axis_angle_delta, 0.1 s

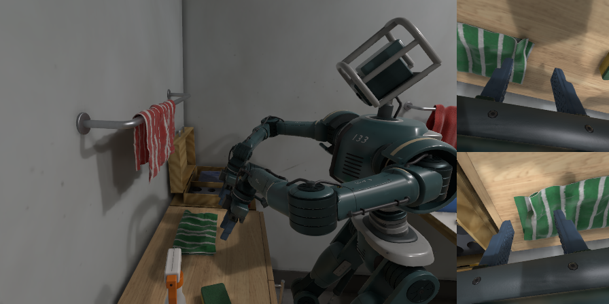R 509 -165 93, 35 1 -94, -2 100 0, 53. L 498 55 96, 38 1 -92, -2 100 0, 51. Base. Camera 513 781 585, -2 -95 -30, -100 1 3

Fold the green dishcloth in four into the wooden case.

right position: 1.2 2.0 -0.2; rotation: -0.03 0.96 -0.27 1.9
left position: 0.0 0.0 -0.1
base: 0.0 0.0 0.0
